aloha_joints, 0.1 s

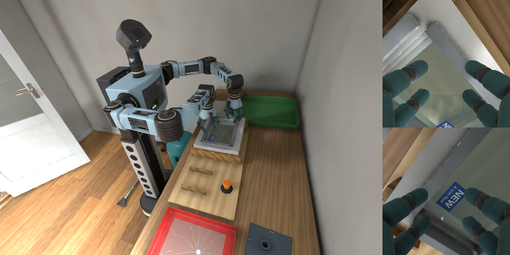R joints 94 16 -94 102 93 -86 46, 394 16 149, 0 0 -100, 76 65 0, 37, tips 19 -27 131, 19 27 131, -19 27 131, -19 -27 131. L joints 88 35 -88 91 -92 90 15, 511 137 148, 1 0 -100, 76 -66 1, 38, tips 19 27 131, 19 -27 131, -19 -27 131, -19 27 131. Torso joints 734. Base. Camera 623 -715 756, -33 72 -61, 94 33 -11
[1.541, 0.615, -1.538, 1.584, -1.602, 1.579, 0.253, 0.34, 0.019, 0.027, 0.131, 0.019, -0.027, 0.131, -0.019, -0.027, 0.131, -0.019, 0.027, 0.131, 1.633, 0.283, -1.637, 1.788, 1.615, -1.507, 0.800, 0.33, 0.019, -0.027, 0.131, 0.019, 0.027, 0.131, -0.019, 0.027, 0.131, -0.019, -0.027, 0.131, 0.734, 0.000, 0.000, 0.000]

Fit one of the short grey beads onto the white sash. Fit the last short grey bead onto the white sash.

[1.538, 0.728, -1.538, 1.697, -1.591, 1.584, -0.042, 0.35, 0.019, 0.027, 0.131, 0.019, -0.028, 0.132, -0.019, -0.028, 0.132, -0.019, 0.027, 0.132, 1.625, 0.359, -1.636, 1.779, 1.607, -1.515, 0.411, 0.34, 0.019, -0.027, 0.131, 0.019, 0.027, 0.131, -0.019, 0.027, 0.131, -0.019, -0.027, 0.131, 0.734, 0.000, 0.000, 0.000]
